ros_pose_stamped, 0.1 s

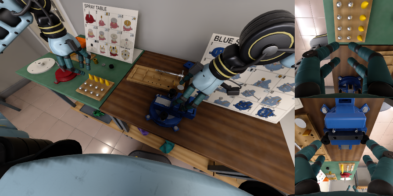R 356 -74 167, 9 35 -93, -97 22 -1, 86, tips 19 -51 131, 19 51 131, -19 50 131, -19 -51 131. L 399 352 180, 0 -1 -100, 98 -22 0, 16, tips 18 16 131, 19 -16 131, -19 -16 131, -19 16 131. Base. Camera 123 15 456, 55 11 -83, 19 -98 0
right_pose: {position: {x: 0.3555, y: -0.0745, z: 0.1668}, orientation: {x: -0.613, y: 0.769, z: 0.111, w: 0.144}}
right_gripper: {position: 0.0865}
right_thumb: {thumb_x: 0.0186, thumb_y: -0.0512, thumb_z: 0.1311}
right_index: {index_x: 0.0186, index_y: 0.0514, index_z: 0.1311}
right_middle: {middle_x: -0.0186, middle_y: 0.0502, middle_z: 0.1314}
right_ring: {ring_x: -0.0186, ring_y: -0.0505, ring_z: 0.1313}
left_pose: {position: {x: 0.3994, y: 0.3521, z: 0.1799}, orientation: {x: 0.780, y: 0.626, z: -0.002, w: 0.003}}
left_gripper: {position: 0.0161}
left_thumb: {thumb_x: 0.0184, thumb_y: 0.0160, thumb_z: 0.1312}
left_index: {index_x: 0.0186, index_y: -0.0164, index_z: 0.1311}
left_middle: {middle_x: -0.0186, middle_y: -0.0157, middle_z: 0.1306}
left_ring: {ring_x: -0.0186, ring_y: 0.0160, ring_z: 0.1309}
base: {forward: 0.0000, left: 0.0000, turn_left: 0.000}

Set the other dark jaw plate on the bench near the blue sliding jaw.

right_pose: {position: {x: 0.3678, y: -0.1098, z: 0.1816}, orientation: {x: -0.598, y: 0.778, z: 0.114, w: 0.153}}
right_gripper: {position: 0.0635}
right_thumb: {thumb_x: 0.0186, thumb_y: -0.0393, thumb_z: 0.1311}
right_index: {index_x: 0.0186, index_y: 0.0395, index_z: 0.1311}
right_middle: {middle_x: -0.0186, middle_y: 0.0390, middle_z: 0.1314}
right_ring: {ring_x: -0.0186, ring_y: -0.0395, ring_z: 0.1313}
left_pose: {position: {x: 0.3993, y: 0.3521, z: 0.1800}, orientation: {x: 0.780, y: 0.626, z: -0.001, w: 0.003}}
left_gripper: {position: 0.0162}
left_thumb: {thumb_x: 0.0184, thumb_y: 0.0159, thumb_z: 0.1312}
left_index: {index_x: 0.0186, index_y: -0.0169, index_z: 0.1312}
left_middle: {middle_x: -0.0186, middle_y: -0.0152, middle_z: 0.1306}
left_ring: {ring_x: -0.0186, ring_y: 0.0161, ring_z: 0.1309}
base: {forward: -0.0001, left: 0.0000, turn_left: 0.000}
